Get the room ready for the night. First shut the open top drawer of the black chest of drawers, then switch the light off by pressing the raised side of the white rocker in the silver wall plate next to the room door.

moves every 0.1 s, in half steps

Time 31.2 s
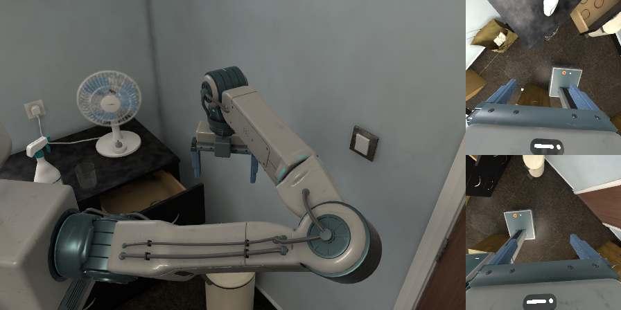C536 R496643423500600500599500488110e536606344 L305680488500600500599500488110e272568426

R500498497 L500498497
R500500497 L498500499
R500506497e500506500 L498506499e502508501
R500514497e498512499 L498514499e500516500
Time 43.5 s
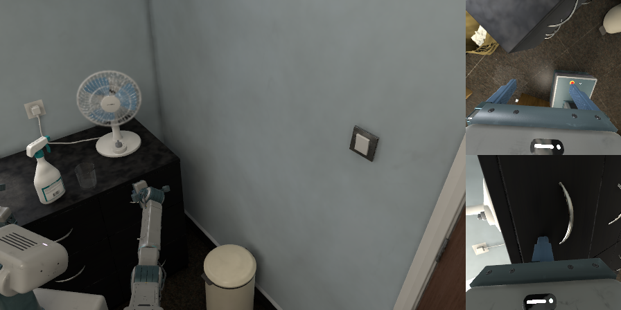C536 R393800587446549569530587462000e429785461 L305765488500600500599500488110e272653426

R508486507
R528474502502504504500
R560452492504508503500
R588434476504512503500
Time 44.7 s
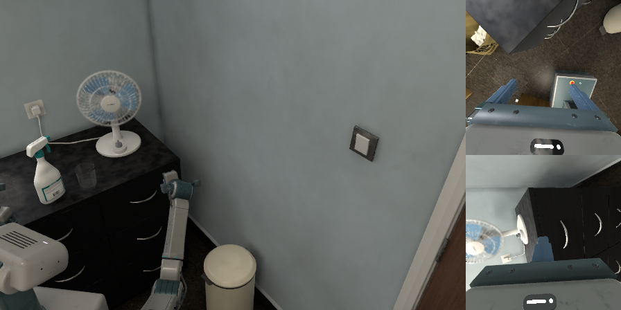C536 R433772574460545580521589460000e448796454 L305765488500600500599500488110e272653425

R609420451504518498500
R609420451504520498500
R609420451504520498500
R610422448504520498500
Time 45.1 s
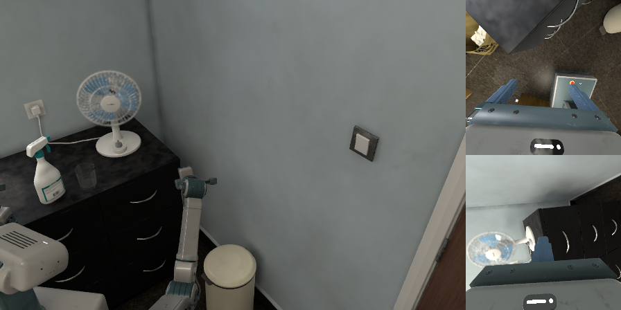C536 R452759566470543585517590460000e460796453 L305765488500600500599500488110e272653426

R610422448504520498500
R610422448504520498500
R608420447504522498500
R610422446504522498500
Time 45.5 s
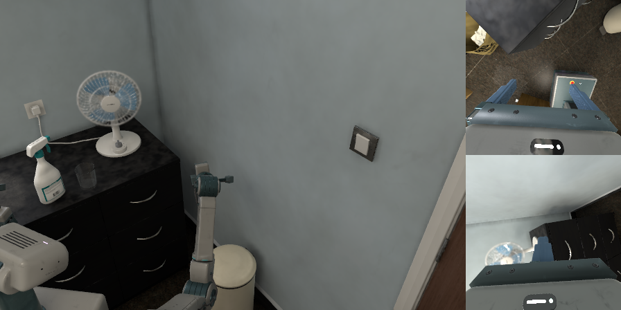C536 R471746557481542589513591460000e475793452 L305765488500600500599500488110e272653426

R609422445504522498500
R611422444504522498500
R608422443504522498500
R608422443504522498500
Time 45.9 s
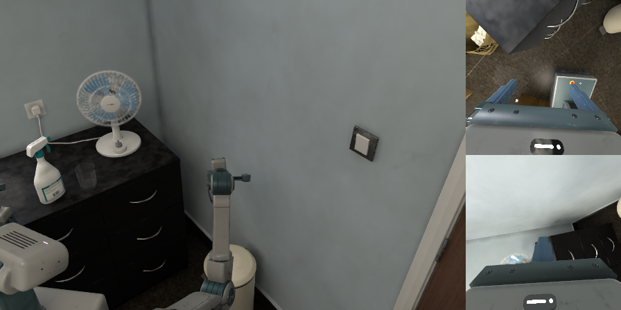C536 R489733548493540591509591461000e490787449 L305765488500600500599500488110e272653426

R607422441504524498500
R608424438504524498500
R607422436504524498500
R606424435504524498500
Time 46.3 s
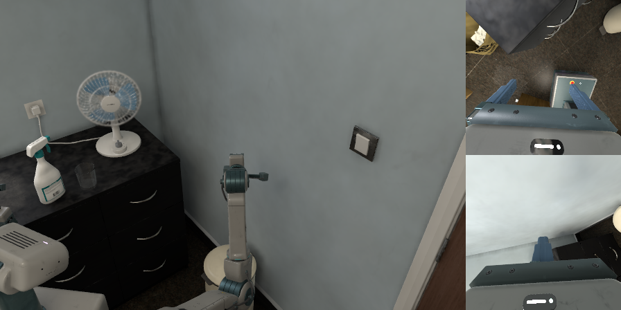C536 R508720538506538592505592461000e505779445 L305765488500600500599500488110e272653426

R606424435504524498500
R604424434504524498500
R603424432505524497500
R602424430506524499500
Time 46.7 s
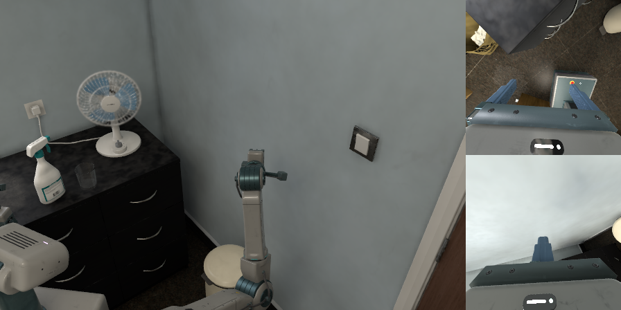C536 R523709528518536591501593463000e518769438 L305765488500600500599500488110e272653426

R603424427506524499500
R603424427506524499500
R602424426506524499500
R599426425506524499500
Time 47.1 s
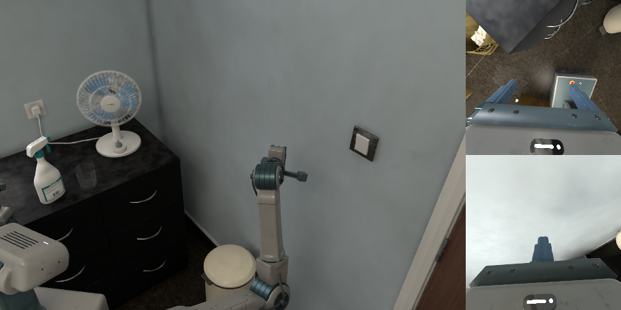C536 R543695515532533589495594467000e529759430 L305765488500600500599500488110e272653426

R599426425507524501500
R599426423507524501500
R599426423509524500500
R599426423509522500500
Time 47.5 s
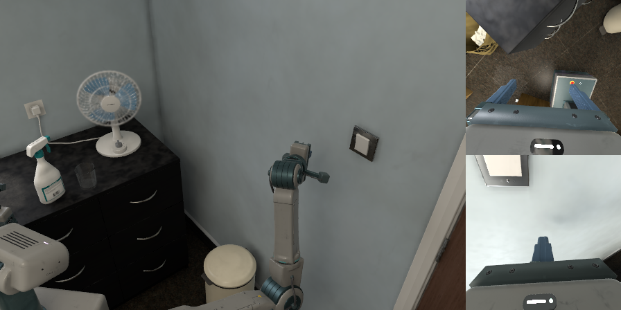C536 R560683502544530585491595472000e536750422 L305765488500600500599500488110e272653426

R597430424510522502500
R590434429510520502500
R572448442507516501500 L499498498
R553462457504512500500
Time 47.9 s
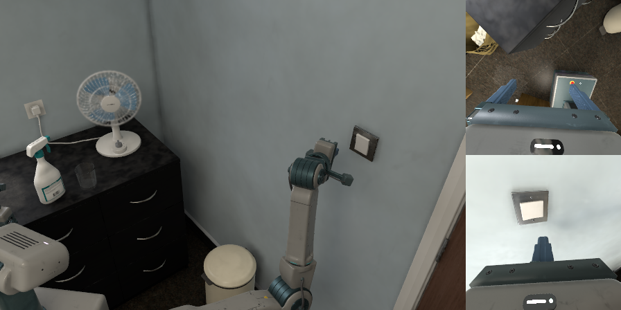C536 R575673491552526581487597477000e540743417 L305765488500600500599500488110e272653426

R528478476
R512486488502504499500
R502494495
hold
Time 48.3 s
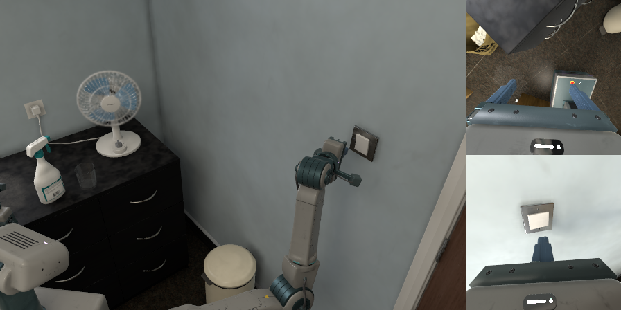C536 R580670487556525579486597479000e540741416 L305765488500600500599500488110e272653426

hold
hold
hold
R496494497
R496494495
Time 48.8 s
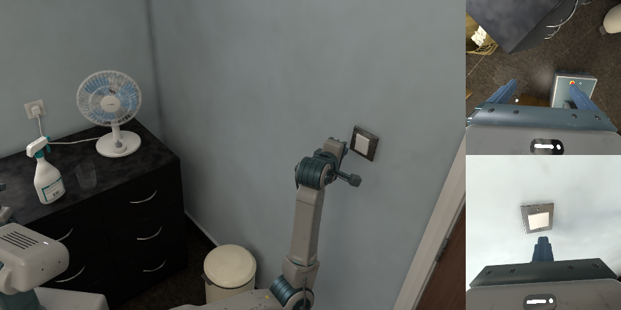C536 R580670487556525579486597479000e540741416 L305765488500600500599500488110e272653426

hold
hold
hold
hold
R513496509
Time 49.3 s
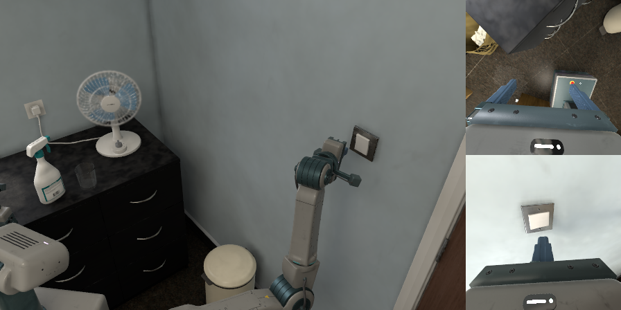C536 R580669487556525579486597479000e540741416 L305765488500600500599500488110e272653426

R527496520
R542494533
R546494538
R543494535
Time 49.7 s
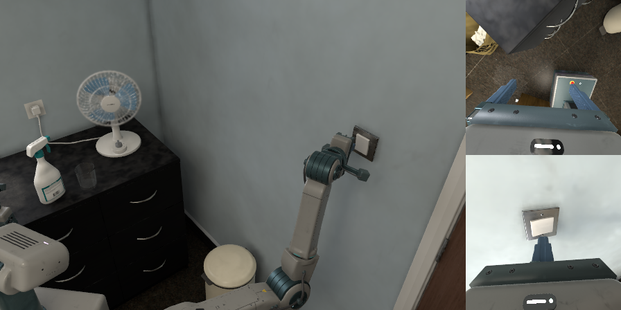C536 R587669493556525579486597479000e538739421 L305765488500600500599500488110e272653426

R537494527
R527496520
R520496515
R514496511
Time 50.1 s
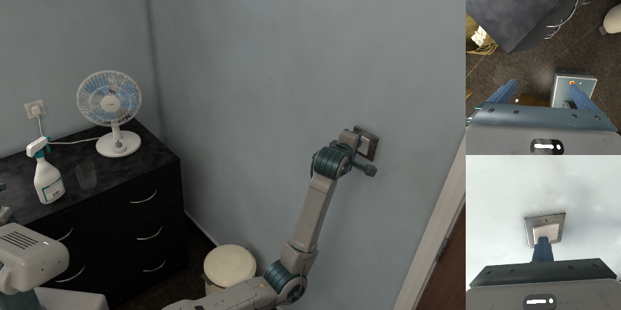C536 R592669497556525579486597479000e536737425 L305765488500600500599500488110e272653426

R513496509
hold
hold
hold
hold
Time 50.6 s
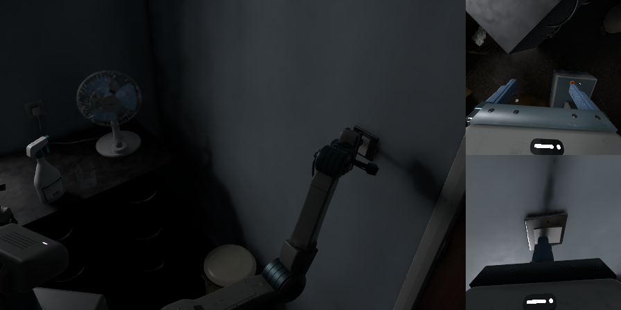C536 R593669497556525579486597479000e536736426 L305765488500600500599500488110e272653426

R494494487502500499516
R483488473502500499540
R467482449500500500540
R452476432500500500540
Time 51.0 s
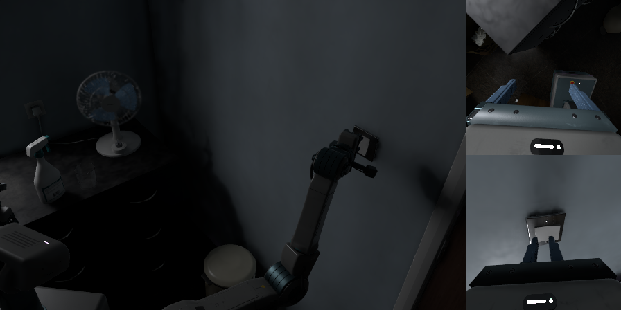C536 R590668493556525579486597480032e537737423 L305765489500600500599500488110e272653426

R446472422500500500540
R444472418500500500540
R445474420500500500540
R447474425500498500530
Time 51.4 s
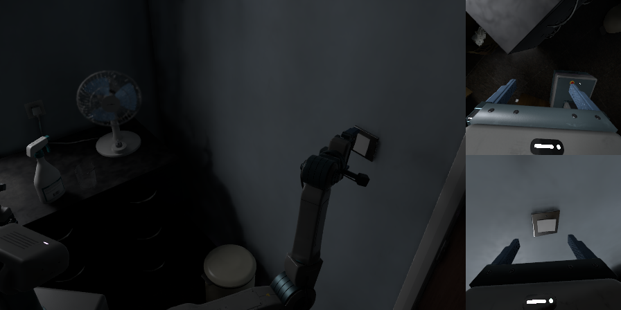C536 R581663479556524579486597480109e541737416 L305765488500600500599500488110e272653426

R456478439
R467482454
R478490473
hold
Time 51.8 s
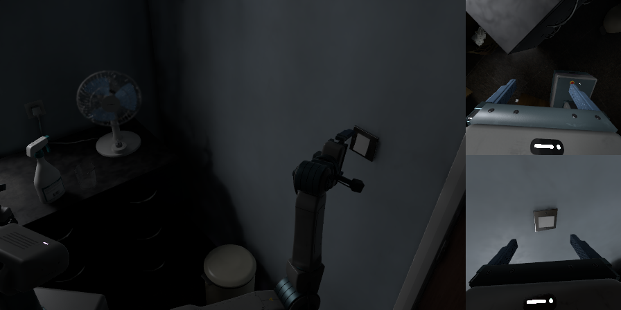C536 R576661472556524580486597480110e543736411 L305765488500600500599500488110e272653426

hold
hold
hold
hold
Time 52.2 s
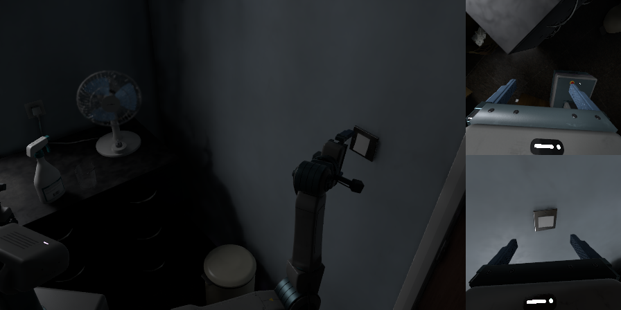C536 R576661472555525580486597480110e543736410 L305765488500600500599500488110e272653426

hold
hold
R499496498
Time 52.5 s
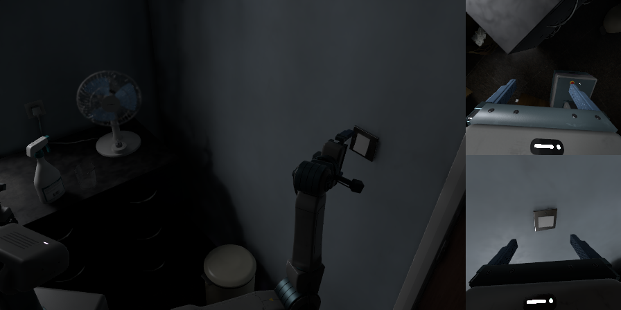C536 R576661472555525580486597480110e543736410 L305765488500600500599500488110e272653426

done
